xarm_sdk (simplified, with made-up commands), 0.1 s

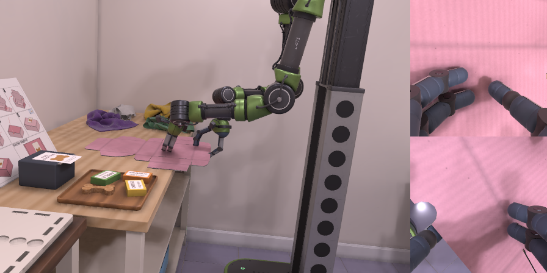R 379 -41 9, 53 1 -85, 78 -41 48, 59, tips 0 -39 145, 12 37 147, -12 37 147. L 517 21 23, 29 -40 -87, -11 -92 38, 17, tips 0 19 145, 12 -19 147, -12 -11 144. Base. Camera 310 1495 414, 4 -97 -22, -99 -6 8
right.set_servo_cartesian([378.5, -40.9, 9.3, 150.3, -13.0, 69.6])
right.set_gripper_position(399)
right.move_thumb(0.0, -39.1, 145.2)
right.move_index(11.5, 37.5, 146.6)
right.move_middle(-11.5, 37.1, 146.8)
left.set_servo_cartesian([516.9, 20.9, 23.0, 156.2, -18.0, 1.0])
left.set_gripper_position(112)
left.move_thumb(0.0, 18.7, 145.2)
left.move_index(11.5, -19.5, 147.1)
left.move_middle(-11.5, -10.6, 143.9)
base.move(0.0, 0.0, 0.0)

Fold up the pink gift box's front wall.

right.set_servo_cartesian([382.5, -40.2, 17.6, 151.8, -12.8, 68.5])
right.move_thumb(0.0, -38.4, 145.2)
right.move_index(11.5, 37.3, 146.6)
right.move_middle(-11.5, 36.7, 147.0)
left.set_servo_cartesian([514.7, 21.3, 9.6, 156.1, -17.8, 1.1])
left.set_gripper_position(258)
left.move_thumb(0.0, 19.0, 145.3)
left.move_index(11.5, -21.6, 147.8)
left.move_middle(-11.5, -53.1, 149.9)
